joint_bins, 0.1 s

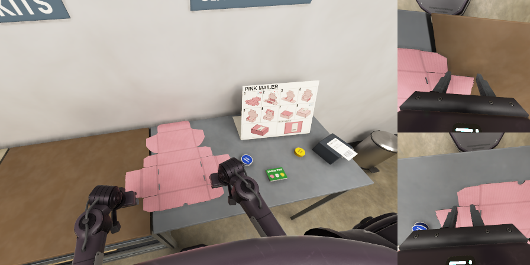R joints -17 6 -12 111 -3 -83 16, 389 -168 67, 17 1 -99, 0 100 1, 30. L joints -19 2 3 110 -15 -79 14, 392 229 54, 20 0 -98, 0 100 0, 60. Torso joints 915. Base. Head -12 50. Camera 128 -16 771, 62 -13 -77, -20 -98 0

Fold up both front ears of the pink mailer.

126 125 136 126 124 134 123 10 128 129 127 126 128 130 128 140 128 128 128 128 128 128
